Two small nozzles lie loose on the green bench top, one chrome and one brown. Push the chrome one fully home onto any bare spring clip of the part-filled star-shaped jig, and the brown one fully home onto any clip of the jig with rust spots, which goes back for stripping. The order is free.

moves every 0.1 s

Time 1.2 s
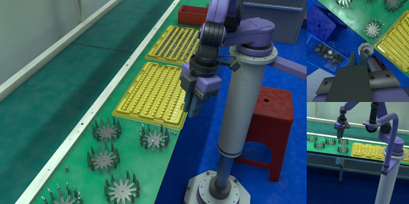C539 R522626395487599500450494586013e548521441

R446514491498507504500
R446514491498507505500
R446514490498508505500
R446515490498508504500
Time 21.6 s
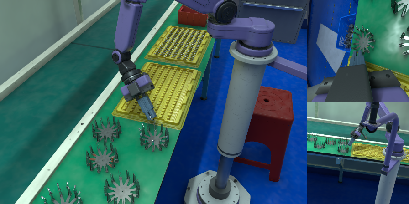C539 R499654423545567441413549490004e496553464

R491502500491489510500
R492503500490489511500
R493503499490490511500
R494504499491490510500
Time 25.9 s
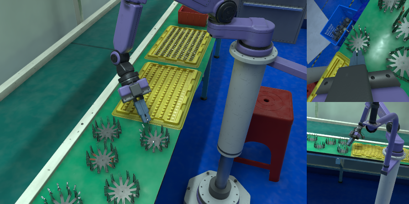C539 R495657422540572444410519460004e496553463

hold
R500500500
hold
R500500500501499501500
R500500500505498503500
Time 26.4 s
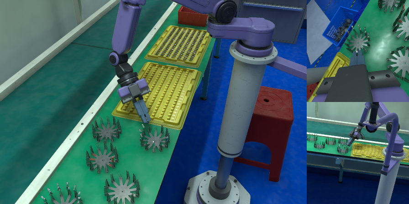C539 R495657422541572444410520461004e496554463

R499500501510497505500
R499500501512496505500
R499500501513496505500
R500500501513496505500
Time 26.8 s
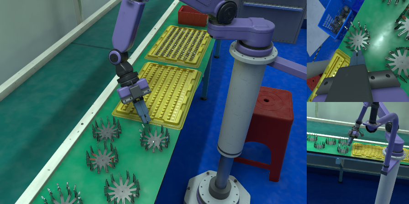C539 R494657422538583459411520459004e500549458

R500500501511496505500
R500500500507498504500
hold
R500500500500500500500
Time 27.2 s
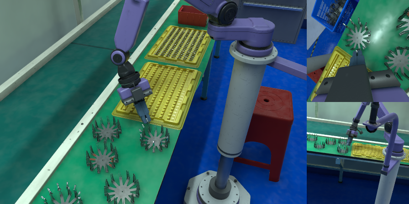C539 R494657422534589470411520459004e503547454

hold
hold
R500501500499502499500
R500502500498503499500
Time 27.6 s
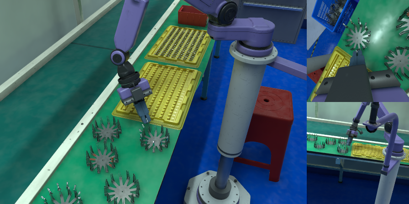C539 R494657422535588469411521459004e502547454

R500503500
R501504500
R501503500
R502503501
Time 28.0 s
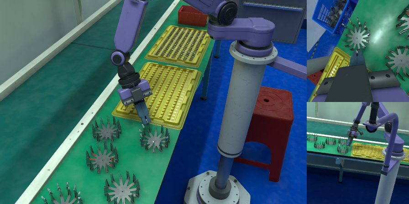C539 R494658422535588467410520460004e502548455

R503503501500499500500
R503503501501498501500
R502504501502498504500
R502505501502499508500
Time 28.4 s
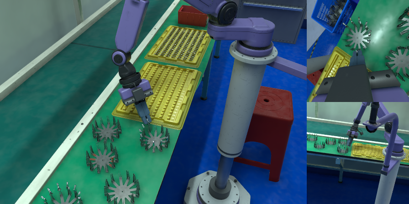C539 R495658423533589468411518459004e502547455

R502505501503499509500
R502505500503499509500
R502505500502499506500
hold
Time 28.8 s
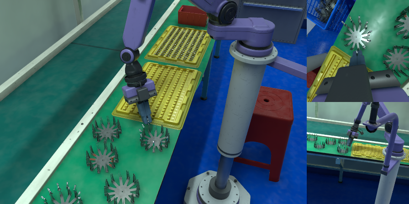C539 R495658423522593469409508459004e506544454

hold
R503506500508500503500
R503506500514500506500
R503505498510500505500
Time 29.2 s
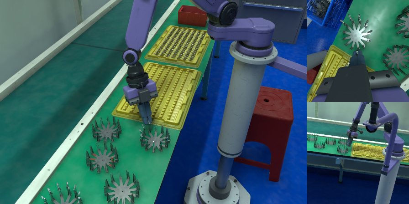C539 R495658423518596478409508459004e508542450

R503506498
R503507498500500500500
R503507498498499500500
hold
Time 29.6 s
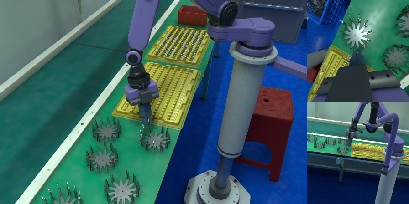C539 R495658423516596478409506460004e509542450

hold
hold
R503507499505499502500
R503507500508497503500
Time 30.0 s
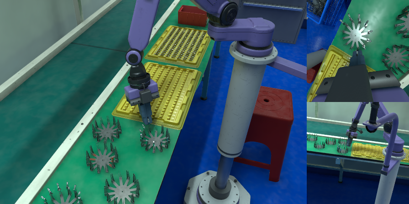C539 R495658423515597480409505459004e509541449

R503507500506492501500
R503508499503490500500
R504508499502499500500
R505508499502510500500
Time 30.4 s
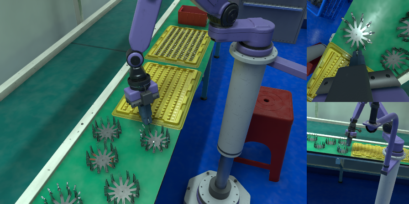C539 R495658423514598486412506453004e510541447

R505508499501517500500
R502502500500516500500
R501500500500503499500
R499500499500489499500
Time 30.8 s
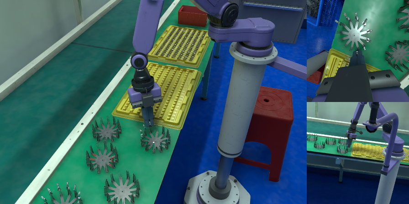C539 R496660422512598484405507469004e510542446

R498500499500482500500
R499500500500484500500
R500500500500496500500
R501500500500507500500
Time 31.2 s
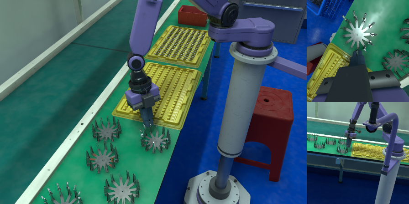C539 R496660422515598487413507452004e509542445

R501500500499509501500
R501500500497506501500
hold
hold
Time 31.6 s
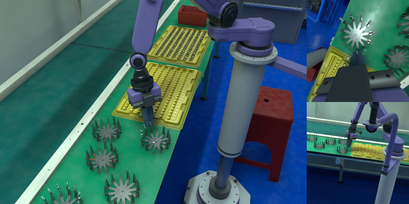C539 R496660422513598483408505460004e510542446

hold
R500502499494502500500
R501504499489504501500
R501506500491504502500
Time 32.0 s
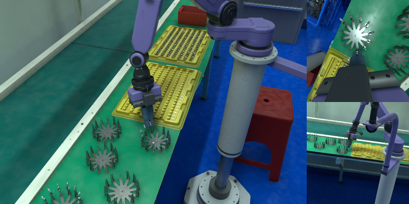C539 R496661422511596474407501463004e509543450

R501510500
R502513500
R502516500
R502517500
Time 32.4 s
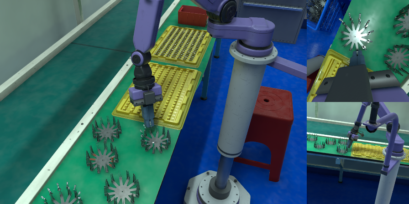C539 R496661422510594469407498464004e509544452

R502518499
R502515500503500501500
R501509500
R501504500
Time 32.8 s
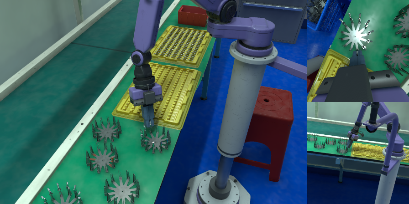C539 R496661422510594468407498464004e509544453

R501500501
R500498501
hold
hold
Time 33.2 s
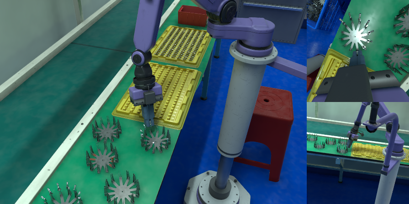C539 R496661422510595471407498464004e509543452

hold
R500500500
R500501500500500500510
R500501500500500500506
hold
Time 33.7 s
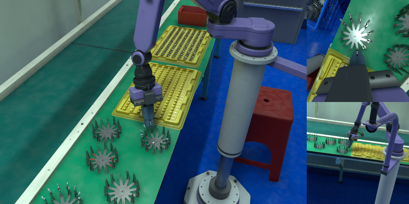C539 R496661422510595471407498464006e509543452

hold
hold
R500497500
R500492500
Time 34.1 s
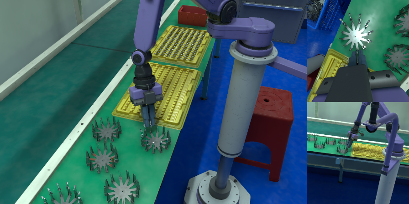C539 R496660422510595471407498464009e510543452

R500487500
R500482500
R500474500
R500469500500500500540
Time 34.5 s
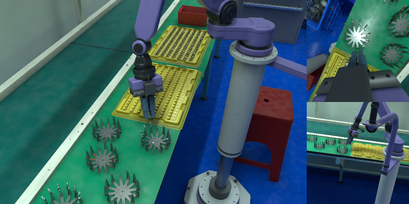C539 R496650422509595471407498464009e514536454

R500467500500500500540
R500468500500500500540
R500474500500500500540
R500482500500500500540
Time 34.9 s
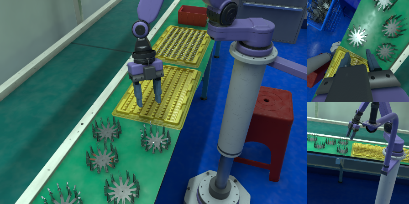C539 R496638422509595471407498464049e522527459

R500490500500500500540
R500497500500500499540
R500500499500500499521
R500500500500500500500
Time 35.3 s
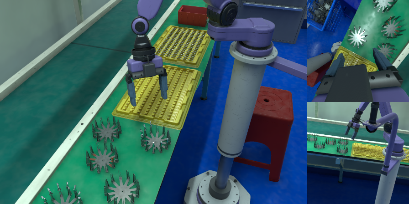C539 R497636422510595471407499464089e523526459

R500500500
hold
hold
hold
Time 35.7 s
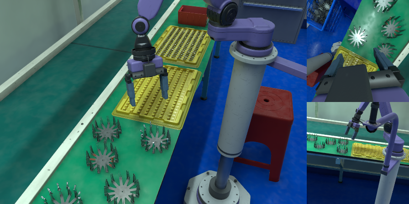C539 R497636422510595471407499464094e523526459

hold
hold
hold
hold
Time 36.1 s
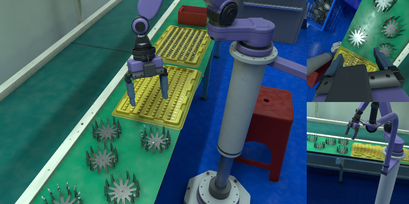C539 R497636422510595471407499464094e523526459

done
